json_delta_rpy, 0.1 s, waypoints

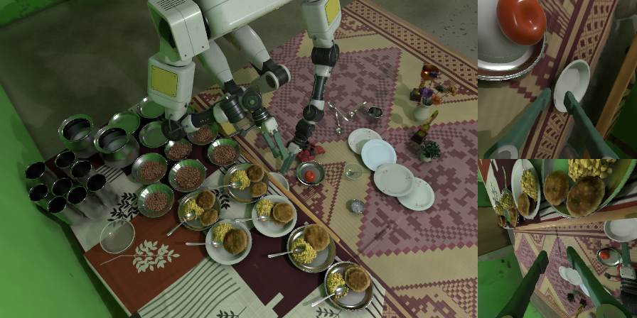R 595 -154 485, 65 6 -76, -76 -6 -65, 41. L 486 -23 66, 20 -63 -75, 23 -72 66, 30. Camera 1131 -619 1620, -46 24 -85, 55 83 -6

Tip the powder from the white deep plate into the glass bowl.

{"right": {"position": {"x": 0.2, "y": -0.7, "z": 0.4}, "rotation": {"roll": 0.2, "pitch": -0.5, "yaw": 0.1}}, "left": {"position": {"x": 2.4, "y": -8.2, "z": -11.6}, "rotation": {"roll": 0.0, "pitch": -0.4, "yaw": 1.7}}}
